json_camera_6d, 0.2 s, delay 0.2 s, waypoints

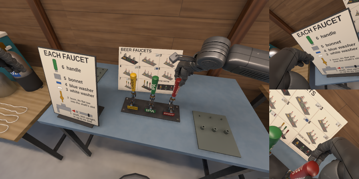R 211 -40 545, 0 71 71, 2 -71 71, 26, tips 15 26 124, 24 68 126, 6 67 125, -10 42 57, -21 41 52. L -323 -19 296, 0 70 71, 16 70 -69, 96, tips 15 12 123, 21 -106 124, 4 -106 125, -13 -107 122, -28 -104 102. Base. Head -9 45. Camera 621, 0 -70 -71
{"right": {"position": [0.211, -0.040, 0.545], "rotation": [-1.000, -0.013, 0.011, 0.017, -0.709, 0.705], "gripper": 0.026, "thumb": [0.015, 0.026, 0.124], "index": [0.024, 0.068, 0.126], "middle": [0.006, 0.067, 0.125], "ring": [-0.010, 0.042, 0.057], "little": [-0.021, 0.041, 0.052]}, "left": {"position": [-0.323, -0.019, 0.296], "rotation": [0.986, -0.119, 0.113, 0.164, 0.704, -0.691], "gripper": 0.096, "thumb": [0.015, 0.012, 0.123], "index": [0.021, -0.106, 0.124], "middle": [0.004, -0.106, 0.125], "ring": [-0.013, -0.107, 0.122], "little": [-0.028, -0.104, 0.102]}, "base": [0.000, 0.000, 0.000], "head": [-0.163, 0.794]}

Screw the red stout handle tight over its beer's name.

{"right": {"position": [0.208, -0.040, 0.545], "rotation": [-0.912, 0.293, -0.287, -0.410, -0.648, 0.642], "gripper": 0.033, "thumb": [0.014, 0.023, 0.124], "index": [0.024, 0.070, 0.126], "middle": [0.006, 0.070, 0.125], "ring": [-0.010, 0.041, 0.057], "little": [-0.022, 0.040, 0.052]}, "left": {"position": [-0.324, -0.019, 0.296], "rotation": [0.987, -0.118, 0.113, 0.163, 0.703, -0.692], "gripper": 0.096, "thumb": [0.015, 0.012, 0.123], "index": [0.021, -0.106, 0.124], "middle": [0.004, -0.106, 0.125], "ring": [-0.013, -0.107, 0.122], "little": [-0.028, -0.104, 0.102]}, "base": [0.000, 0.000, -0.001], "head": [-0.174, 0.793]}
